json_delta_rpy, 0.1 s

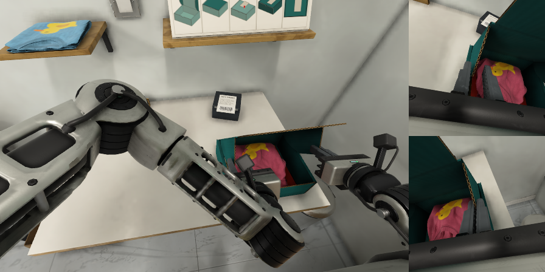R 349 -354 956, 88 -2 -47, -4 -100 -4, 2. L 337 -124 959, 88 -3 -47, 0 -100 5, 21. Base. Head -8 50. Camera 116 -10 1347, 64 -9 -77, -14 -99 0

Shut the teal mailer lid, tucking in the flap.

{"right": {"grip": 0.03}, "left": {"position": {"x": -3.6, "y": 1.3, "z": 1.5}, "rotation": {"roll": 0.0, "pitch": 0.0, "yaw": -2.3}}}
